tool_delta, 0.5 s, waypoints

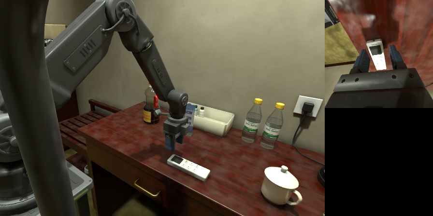R 66 389 578, 0 100 0, 56 0 83, 52. Camera 467, 2 39 92, 100 -5 0

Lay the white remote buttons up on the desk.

R428486518500500499530
